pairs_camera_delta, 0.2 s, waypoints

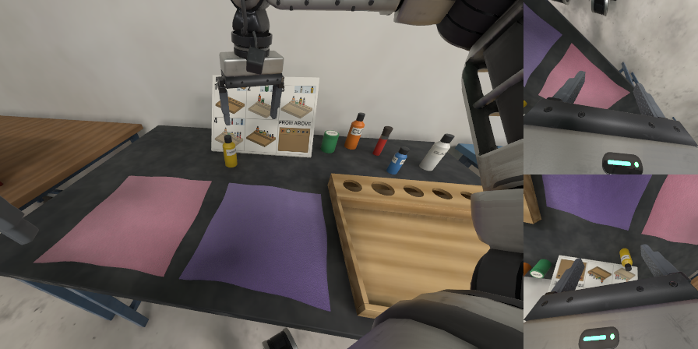R -25 -137 406, -5 67 74, -94 21 -26, 102. L -337 83 199, 1 78 63, -91 26 -31, 87. Base. Head -24 39. Camera 397, 0 -78 -63

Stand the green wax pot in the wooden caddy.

R: position x=+42 y=-5 z=+34 rotation rx=+3.7 ry=+1.1 rz=+2.2 grip=-2 | L: position x=+0 y=+1 z=+1 grip=-3 | base forward=+0 left=+0 turn_left=+0.0 | head pan=+0.1 tilt=+0.0
